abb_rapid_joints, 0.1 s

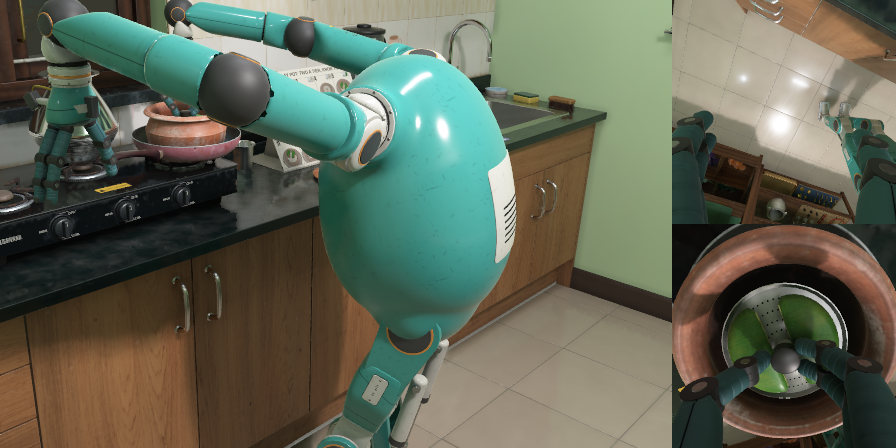R joints 105 38 -75 42 96 -98 158, 625 -189 241, 0 0 -100, -67 -74 0, 23, tips 0 -21 145, 12 18 146, -12 20 147. L joints 30 111 -7 96 -68 100 -78, 353 509 298, 0 0 -100, 0 -100 0, 126, tips 0 75 145, 12 -74 147, -12 -74 147. Torso joints 475. Base. Camera -427 1383 661, 35 -87 -36, -92 -38 3
T_ROB_R: MoveAbsJ [105.2,38.1,-74.5,41.7,96.1,-98.5,158.5], vmax, fine, tool0;
T_ROB_R: g_MoveTo 22.7;
T_ROB_R: Set_thumb [0.0,-20.9,145.3];
T_ROB_R: Set_index [11.5,18.1,146.4];
T_ROB_R: Set_middle [-11.5,19.8,146.5];
T_ROB_L: MoveAbsJ [29.6,110.9,-6.7,95.6,-68.1,99.6,-78.4], vmax, fine, tool0;
T_ROB_L: g_MoveTo 126.1;
T_ROB_L: Set_thumb [0.0,75.1,145.5];
T_ROB_L: Set_index [11.5,-74.1,146.5];
T_ROB_L: Set_middle [-11.5,-74.1,146.5];
Set_torso [475.4];
Set_base [0.0,0.0,0.0];

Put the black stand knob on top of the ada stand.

T_ROB_R: MoveAbsJ [104.7,37.7,-73.0,41.6,94.5,-99.0,133.4], vmax, fine, tool0;
T_ROB_R: g_MoveTo 27.2;
T_ROB_R: Set_thumb [0.0,-23.0,145.3];
T_ROB_R: Set_index [11.5,20.3,146.3];
T_ROB_R: Set_middle [-11.5,22.1,146.5];
T_ROB_L: MoveAbsJ [29.5,111.3,-6.9,95.6,-67.8,99.3,-78.6], vmax, fine, tool0;
Set_base [0.1,-0.1,0.0];
